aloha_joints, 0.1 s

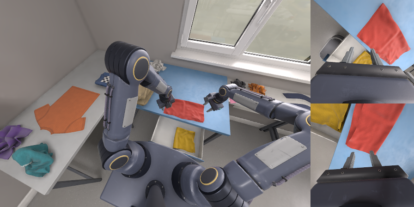R joints 29 49 40 91 -55 55 -90, 537 -211 908, 10 12 -99, 83 54 15, 45. L joints -35 42 -22 112 -3 24 60, 446 70 909, 16 -11 -98, 63 -75 19, 51. Torso joints 553. Base. Camera 41 21 1555, 53 18 -83, 32 -95 0
[-0.610, 0.731, -0.391, 1.953, -0.049, 0.412, 1.045, 0.46, 0.509, 0.857, 0.697, 1.592, -0.958, 0.959, -1.568, 0.41, 0.553, 0.000, 0.000, 0.000]

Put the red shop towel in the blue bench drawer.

[-0.647, 0.759, -0.390, 1.901, -0.096, 0.479, 1.010, 0.47, 0.454, 0.907, 0.700, 1.505, -0.962, 1.052, -1.678, 0.45, 0.553, 0.000, 0.000, 0.000]
